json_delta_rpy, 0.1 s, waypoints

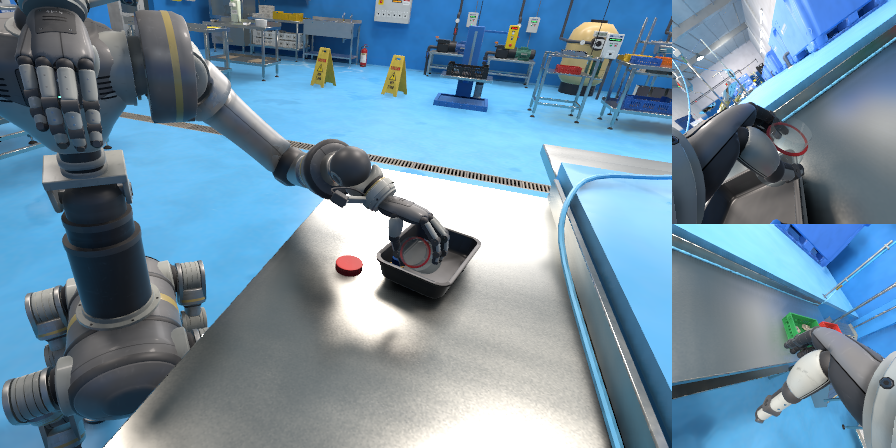R 494 59 324, 0 0 -100, 100 0 0, 81, tips 13 -10 103, 18 89 104, 3 90 105, -11 90 102, -24 88 86. L 564 499 89, 44 10 -89, -72 -56 -42, 46, tips 13 -10 104, 17 -67 105, 4 -70 105, -10 -70 102, -23 -65 91. Camera 1003 96 461, -77 42 -48, 44 89 7

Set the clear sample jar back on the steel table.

{"right": {"position": {"x": -0.4, "y": -0.1, "z": 0.1}}, "left": {"position": {"x": 15.3, "y": -31.4, "z": -1.1}, "rotation": {"roll": -6.7, "pitch": -5.0, "yaw": 4.8}, "grip": 0.37, "thumb": {"thumb_x": -0.8, "thumb_y": -17.2, "thumb_z": -2.9}, "index": {"index_x": 0.1, "index_y": 9.5, "index_z": -0.9}, "middle": {"middle_x": 0.0, "middle_y": 6.4, "middle_z": -0.9}, "ring": {"ring_x": 0.3, "ring_y": 3.0, "ring_z": -0.1}, "little": {"little_x": 0.2, "little_y": 0.8, "little_z": 0.1}}}
